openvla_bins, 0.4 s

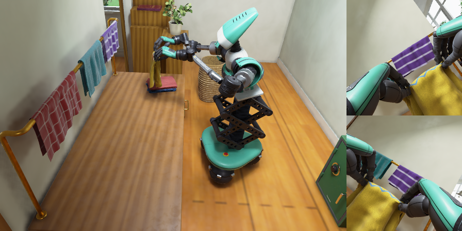R -111 -438 1666, -68 72 10, -61 -49 -62, 0, tips 15 38 125, 19 54 126, 5 53 127, -12 47 122, -28 50 109. L -101 -361 1564, -73 41 55, 65 66 38, 1, tips 16 -37 125, 22 -53 126, 5 -53 126, -13 -47 122, -28 -49 109. Base. Camera 1737, 2 -81 -59

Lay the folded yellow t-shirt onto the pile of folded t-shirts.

128 128 128 128 128 128 0 128 128 128 128 128 128 128 128 128 128 128 128 128 128 128 128 128 128 128 128 128 0 128 128 128 128 128 128 128 128 128 128 128 128 128 128 128 125 109 129
